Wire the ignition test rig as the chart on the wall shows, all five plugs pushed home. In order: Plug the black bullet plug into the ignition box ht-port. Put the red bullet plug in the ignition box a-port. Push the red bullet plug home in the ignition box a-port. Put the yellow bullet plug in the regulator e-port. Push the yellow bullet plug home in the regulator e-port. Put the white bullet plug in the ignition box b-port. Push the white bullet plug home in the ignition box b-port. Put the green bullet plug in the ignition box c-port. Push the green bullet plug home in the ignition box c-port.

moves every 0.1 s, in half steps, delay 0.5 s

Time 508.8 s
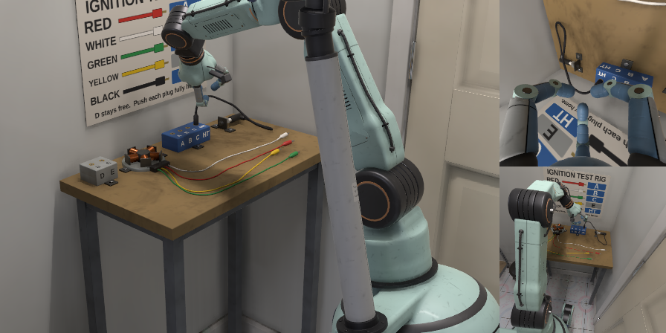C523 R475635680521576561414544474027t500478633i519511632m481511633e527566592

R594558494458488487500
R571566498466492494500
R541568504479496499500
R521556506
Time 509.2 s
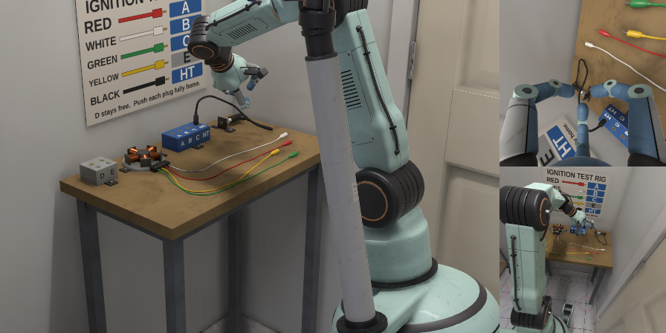C523 R502638676538573557436565460027t500478633i519511632m481511633e537561586

R511540506496500499500
R504520501
R500506500
hold
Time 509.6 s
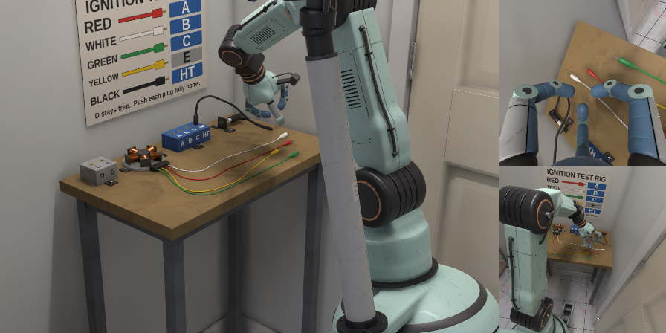C523 R517650675539582543443558442027t500478633i519511632m481511633e539560586

hold
hold
R504508506
R511518510499502502500
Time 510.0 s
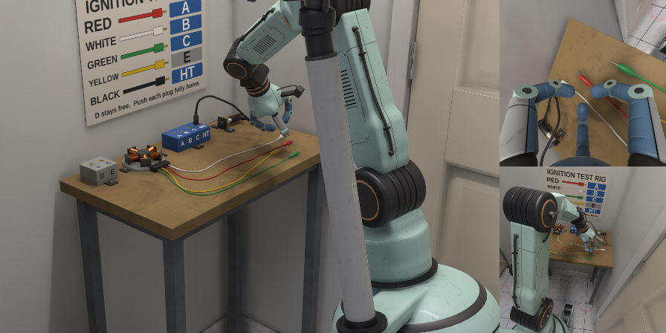C523 R519658676539583540443556440027t500478633i519511632m481511633e537562590

R519528518499504502500
R522536521
R517538517502502501500
R511534510
R504526506
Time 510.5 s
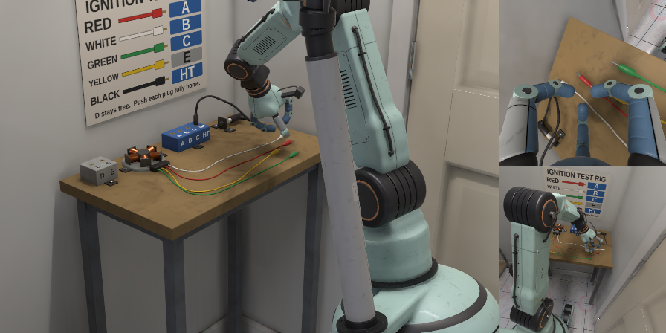C523 R519659677539583540443556440027t500478633i519511632m481511633e537562590

R502518501
R500510500
R500506500m501500500
Rm501501500
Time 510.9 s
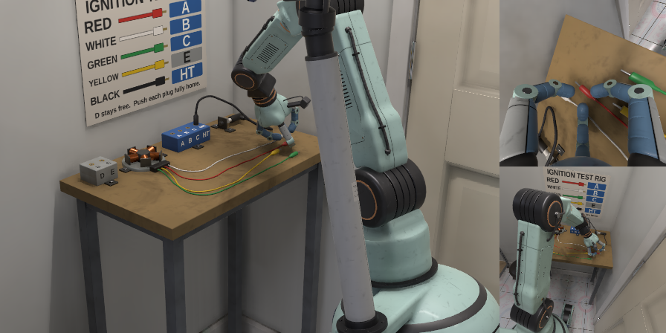C523 R524668681539583540441556442027t500478633i519511632m481511633e535564595

Ri500501501
hold
Ri499502501m501502501
hold
hold
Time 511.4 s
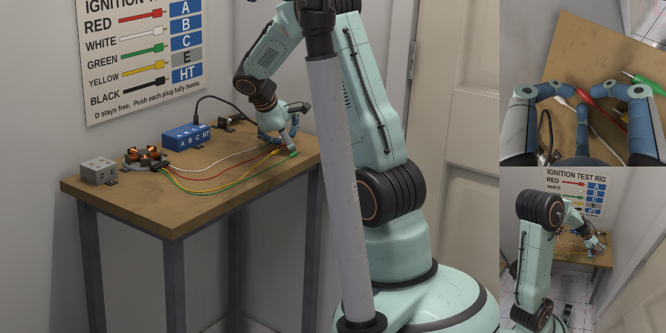C523 R524669681539583540441556442026t500478633i519509632m482509632e534565596

R502508501t500505500i495499500m505499500
R502510501
Rt500505500i495499500m505498500
Rt500504500i495499500m505499500
Rt500504500m505499500
Rt500504500i495499501m506499500
Rt500504500i495499501
Rt500499500m506499500
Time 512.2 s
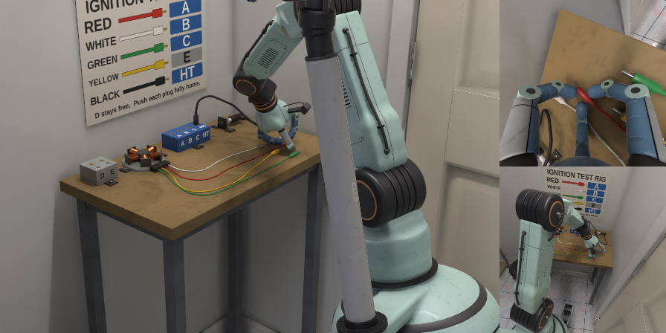C523 R523670681539583540441555442018t500483633i515507632m484507633e534565596

Ri500501500m506499500
Rt500502498i496499497m504500497
Rt500505498i493498496m506499496
Rt500505498
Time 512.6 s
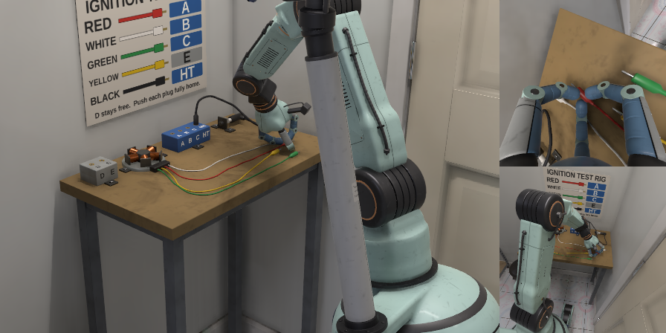C523 R524670681539583540441556442010t500487633i511505633m488505633e534565596

R502504501i492498495m507498495
R501492498t500505498i491496494m509497494
R497476497t500505497i490496493m510497493
R491456495502500501500t500503498i491496494m509498494
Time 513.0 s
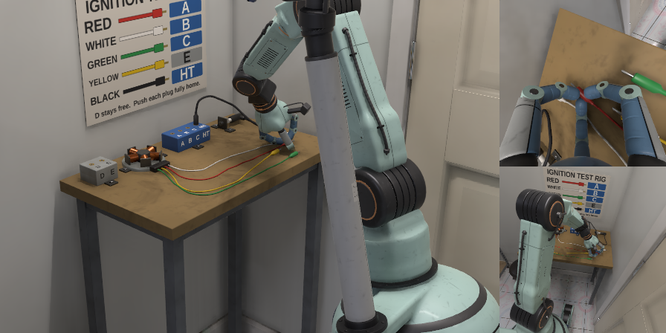C523 R523670681539583540441556442009t500487632i511504633m489504633e534565596

R486442491504500506500t500501500i492497495m508498495
R472434490513498516500
R455432488525498526500
R447442489527496536500
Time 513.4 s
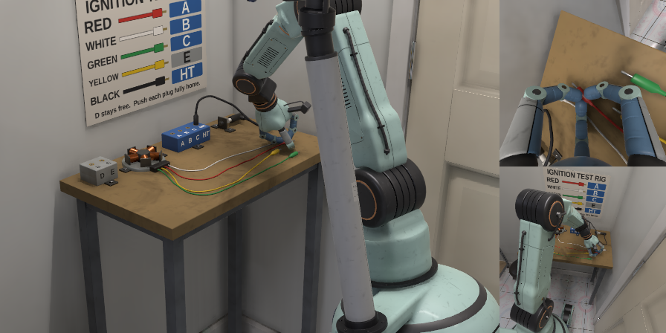C523 R524668681539583540441556442006t500491631i511505633m488504633e534565596

R446456491525494541500
R447466493518496545500t500501500i491497494
R445470493510494548500i492497495
R451476493503494546500i491496494
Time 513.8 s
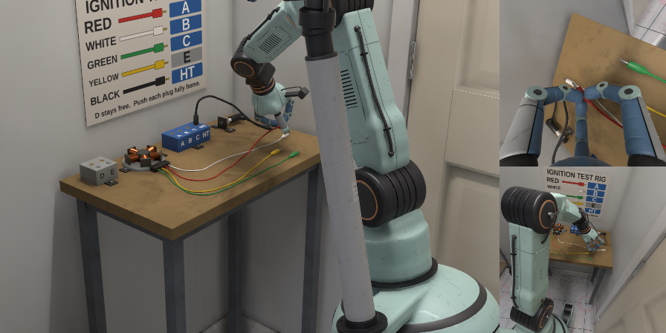C523 R518656679532583546437555445006t500492630i511505633m488504633e538561589

R455478494496494545500m509497494
R458482498492494540500t500502499i490495493m510497493
R465486498488494532500
R467490498488494528500
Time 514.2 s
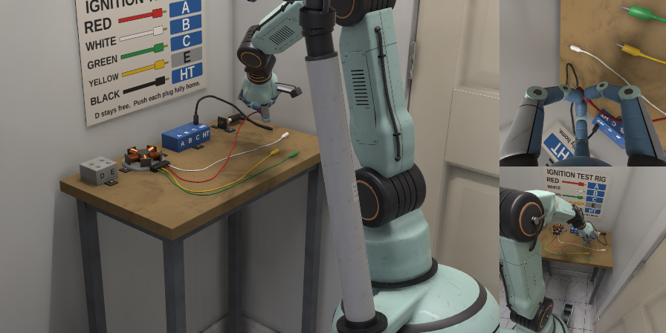C523 R504645677500579561421538451006t500492630i511505634m488504633e548556575

R467492498486494527500
R463492497479494529500
R455490496473494533500t500501500i491496493m509498494
R450492497467492533500i490496492m510497493
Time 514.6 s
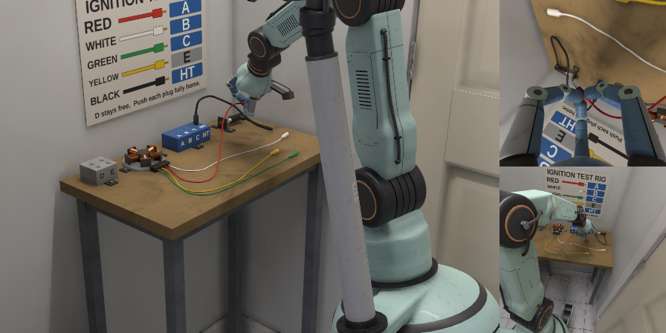C523 R495641676477579558416514448005t500492630i511505634m488504633e549556572

R448496498462492529500t500502500
R446500497458492523500
R445502499453492519500
R445506499451492512500
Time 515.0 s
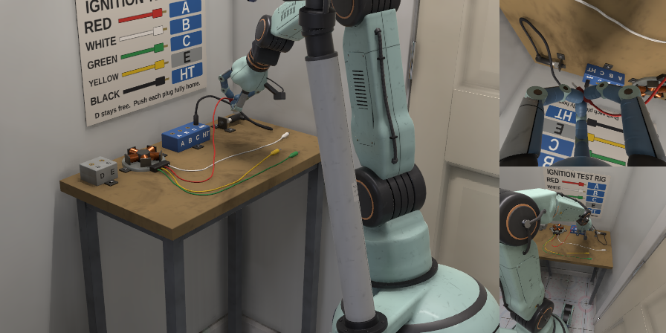C523 R485639675456579543418485444005t500492629i511505634m488504633e547556575

R445512499449492507500
R441518498451492501500
R438524501454492498500
R441532504467494498500
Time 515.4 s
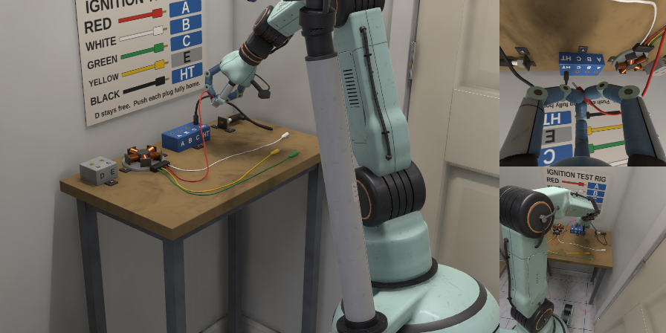C523 R475639674442579520425458448005t500493629i511505634m488504633e543559584

R446538508481498499500
R459530506492500499500
R473524505t500499501i492497495m508499495
R486512503
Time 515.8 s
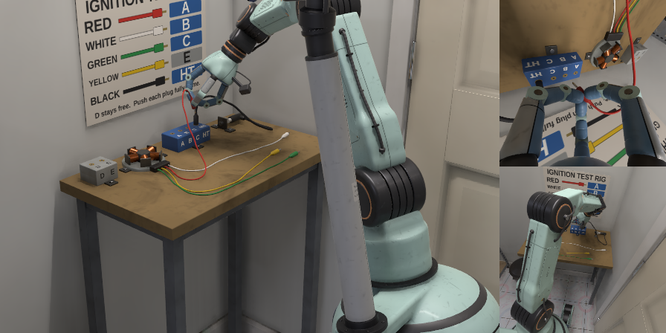C523 R462641673439578487429439464005t500493629i511505634m488504633e535567602

hold
hold
hold
hold
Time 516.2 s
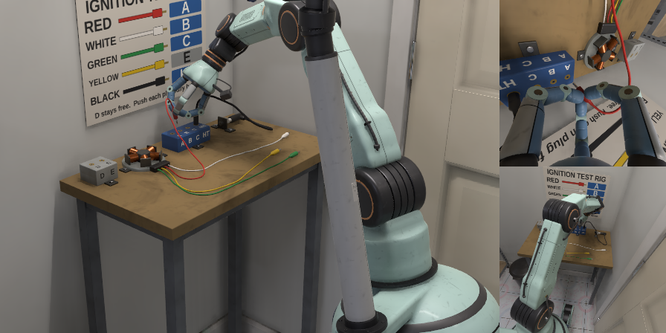C523 R451649674441577476429436471005t500493629i511505634m488504633e527578615

R499510502
R499518502
R497522503
R497520503
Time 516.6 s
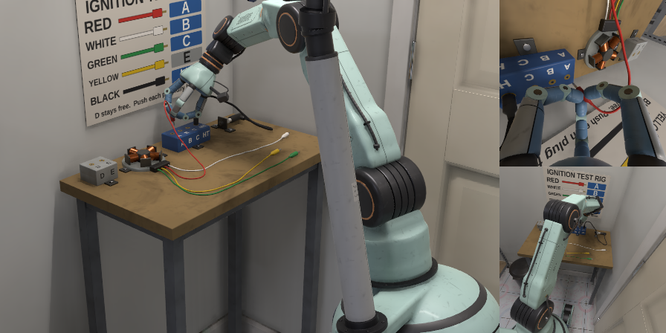C523 R450649675440577476429436471005t500492630i511505634m488504633e526579615

R495516502
R493508502
R493506502
R494506500
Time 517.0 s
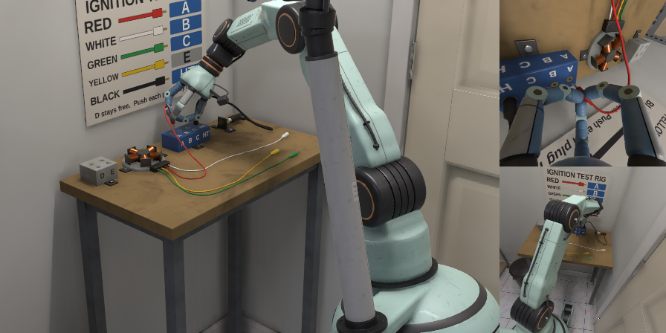C523 R450652675440577476429436471005t500492630i511505634m488504633e526580616

R496506501
hold
R502504501501500496500i492496494m509499495
R504504499503500492500t500501500i491496493
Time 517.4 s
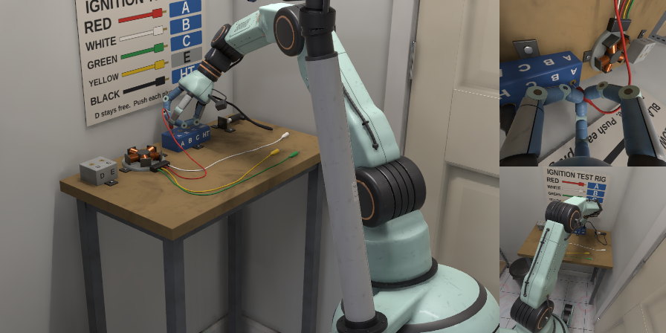C523 R449655675440577476429436471005t500492630i511505634m488504633e525581617

R506504500503500491500i490495493m510498494
R506506500503500491500t500502499m511498493
R504508499503500492500
R504510501503498492500
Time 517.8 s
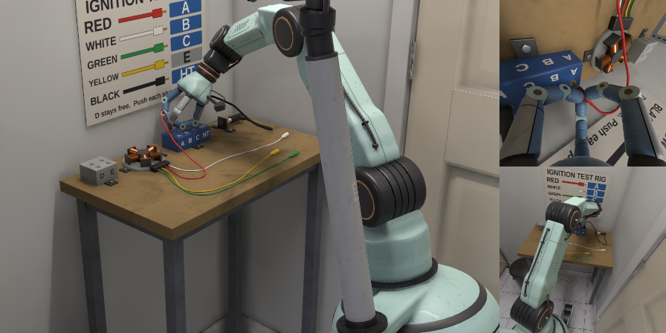C523 R448655676441577476429436471006t500492630i511505634m488504633e525581617

R502514501503498492500t500501500
R502516501500500494500
hold
R500510500501500498500m510497494
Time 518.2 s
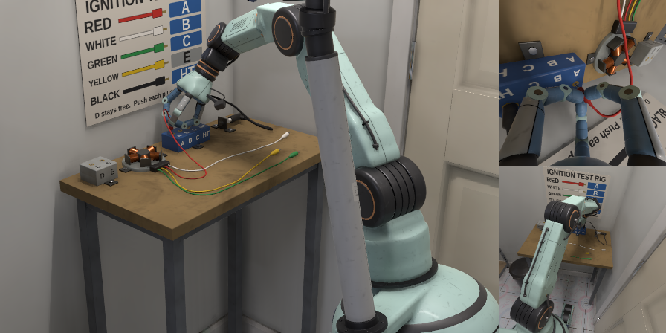C523 R449656676445581478425441469005t500493629i511505633m488504633e524581617

hold
hold
Rt500500501
hold
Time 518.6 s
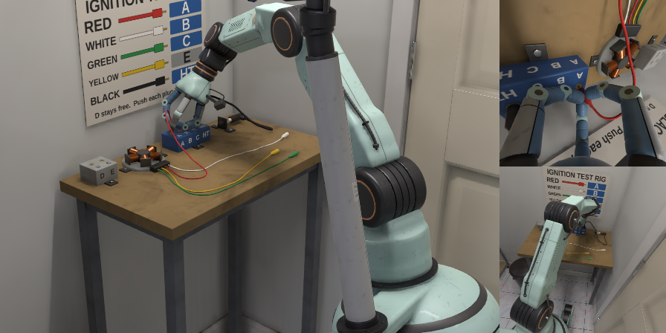C523 R450657676449583479423444468005t500494629i511505634m489505633e524581617

hold
R500504500501500496500i494497496m505498497
R500500500503500491500t500500499i499500500m501500500
R498492499507500481500t500498500i502501500m498501500
R496486499511500470500t500496500i504502500m496503500
R494482498515500465500t500493501i504504499m495504499
R496482499514500467500t500493502m497503499
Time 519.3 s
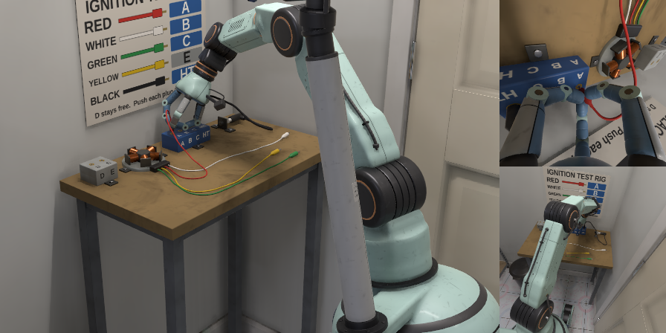C523 R450657676449583479423445468005t500494629i511505634m489505633e524581617

R498490499510500478500t500494503i501502500m499501500
hold
Ri499500499m501500500
hold
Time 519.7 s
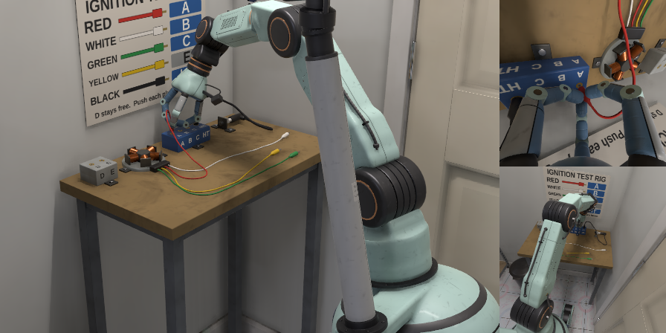C523 R450655676464592485415461465010t500491629i514506634m486506633e520582614

hold
hold
Rt500505500i496498500m504498500
hold
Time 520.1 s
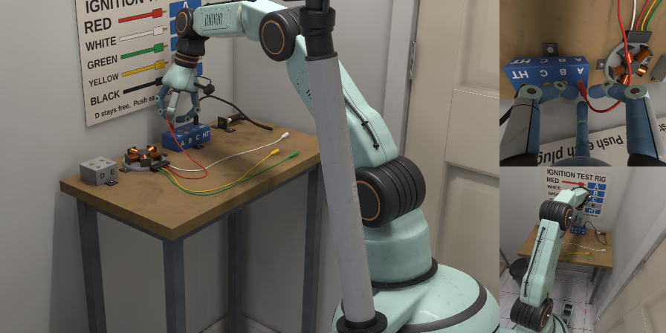C523 R450654676476597491411474463018t500484632i516509633m484508633e518583614

Ri496498500m504498500
Rt500504500i496498500m504498500
Rt500504500i496498500m504498500
Rt500504500i496497500m504498500
Rt500504500i498499500m505498500
Rt500501499i498499498m502499498
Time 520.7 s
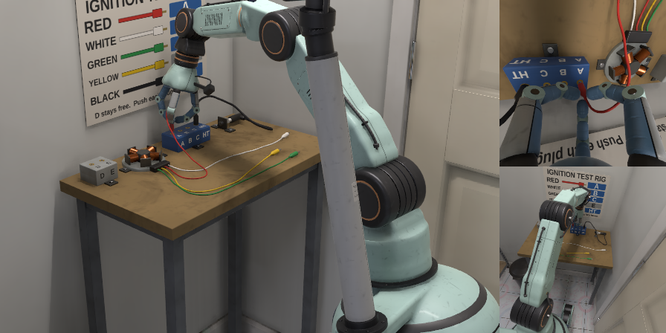C523 R450654676476597491411474463010t500488632i511507632m488506633e518583614

Rt500504497i494496496m506497495
Rt500506496i492495494m508495494
Rt500504498i494496496m506497496
Rt500503499
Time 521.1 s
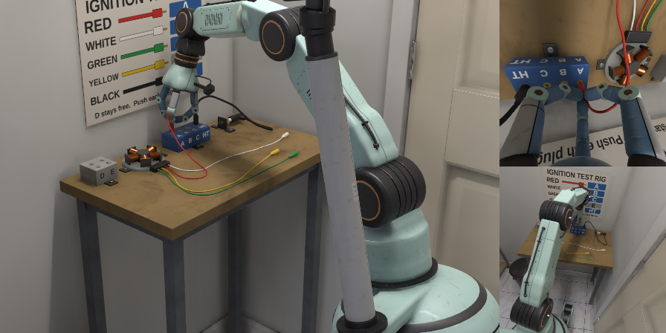C523 R450653676476597491411474463004t500492633i509506633m491505634e518583614

R500504500
R500506500
R500508500
R498512499498500499500
R498516499
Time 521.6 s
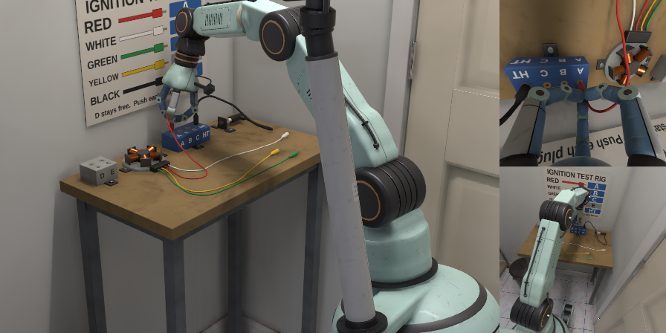C523 R450653676476597491411474463001t500494631i509505633m492505633e518583614

R500520500
R500524500
R497530501
R497526501
R497528501
hold
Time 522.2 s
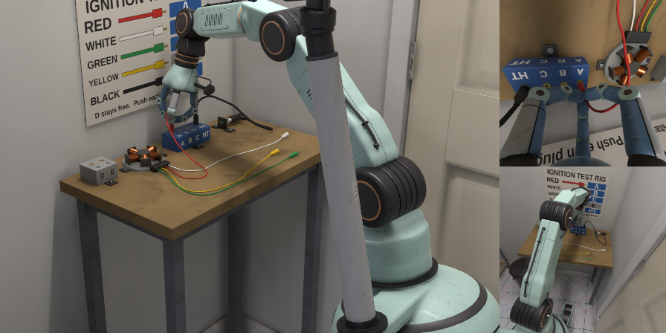C523 R450654676476596490411474463002t500494631i509505632m492505633e518583614

hold
hold
hold
R500514500500500500500t500500501i495496498m505496498
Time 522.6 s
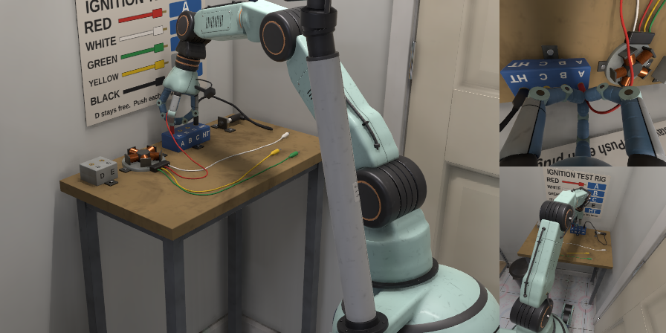C523 R450656676475596490411473463002t500495630i509506631m491506632e518583614

R500506500t500494502i501499500m499500500
R500502500t500487503i507503501m493503501
Rt500485503i509505501m490505501
R502498501t500490501i508505501
R502492501
R501480503
R503470503
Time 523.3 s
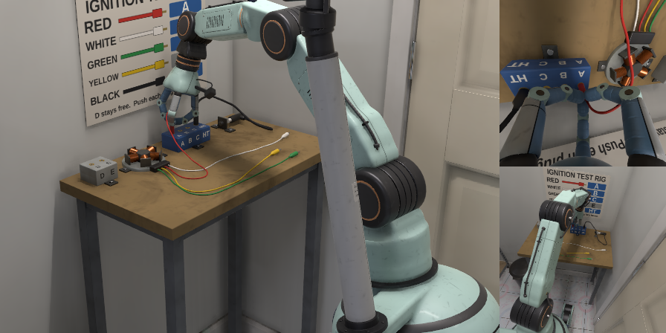C523 R450655676475596490411473463003t500493630i509506632m491505632e518582614

R514458507
R531450509501500503500
R550442508509498516500
R561442501517496530500
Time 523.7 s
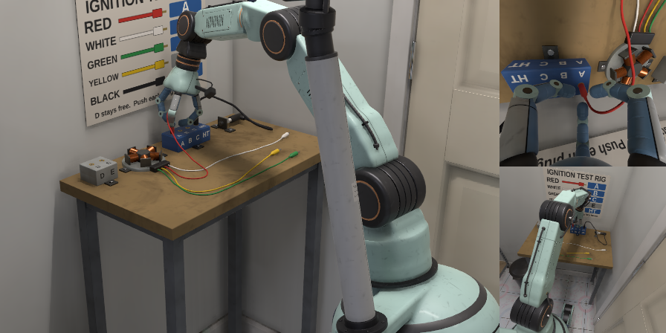C523 R450654676475596490411473463026t500479633i518511633m482510633e519582614

R562456488525494541500
R554476479531494543500
R556484476542494532500
R556490474550498514500
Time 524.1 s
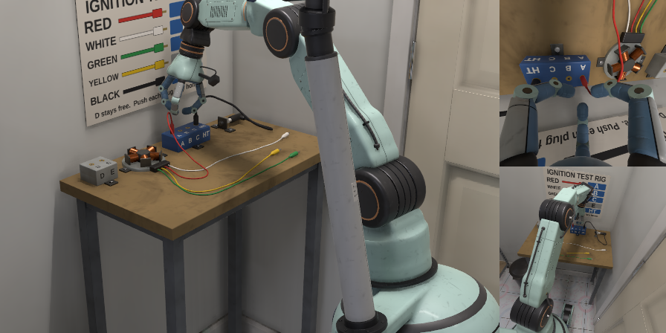C523 R455645677473596492412472462027t500479633i519511633m481510633e524577610

R557494472555500496500
R553500470552502481500
R546504474543504471500
R537504480532506469500
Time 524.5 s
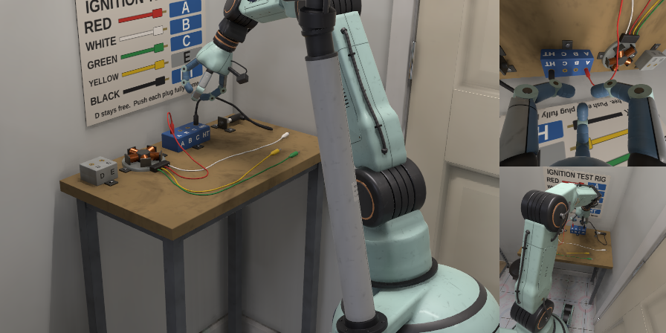C523 R467636675446584509424456451027t500479633i519511633m481510633e539561591

R528504487525504473500
R524504487518504473500
R524506487515504471500
R528508487514504469500
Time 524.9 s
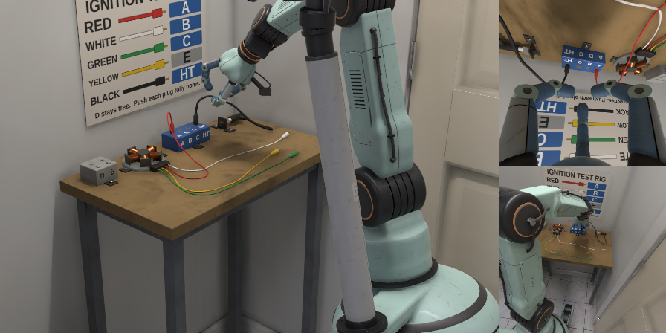C523 R480635670450576541423483439027t500479633i519511633m481510633e550556571

R535512485513504458500
R542516483510506448500
R547520481503506444500
R548524479493504444500
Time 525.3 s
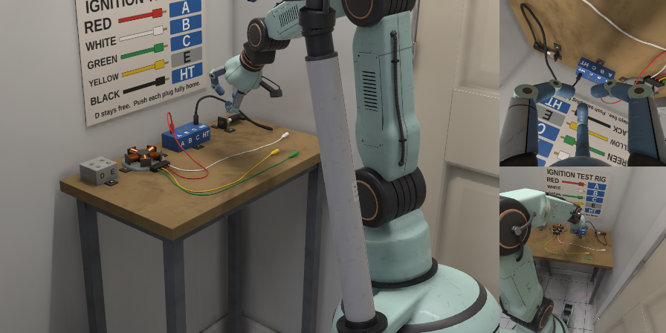C523 R486636667465576554421507440027t500479633i519511633m481510633e554555567

R550532480481502446500
R549542482472502449500
R540556489473502463500
R531566496480502474500
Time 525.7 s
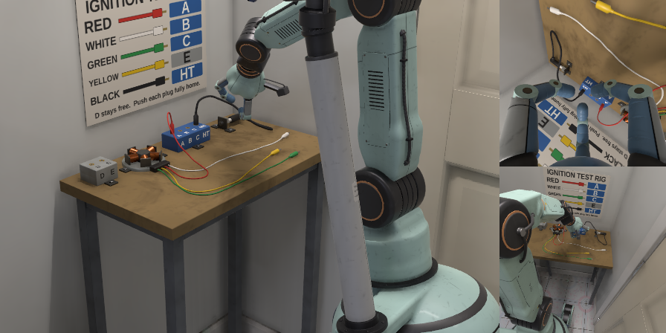C523 R495639663495578562428540444027t500479633i519511633m481510633e555555569

R521558501488502485500
R508540503
R502522501
hold
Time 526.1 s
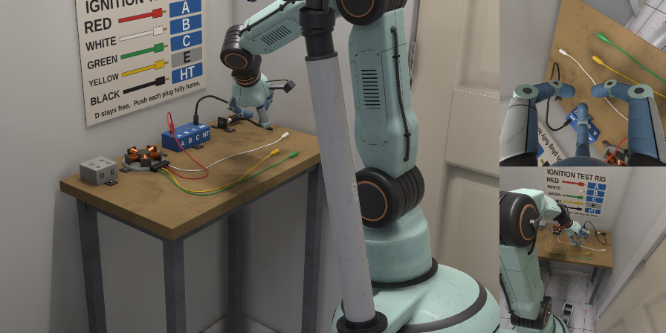C523 R506645659523582553444555439027t500479633i519511633m481510633e550556574

hold
hold
hold
R504504506
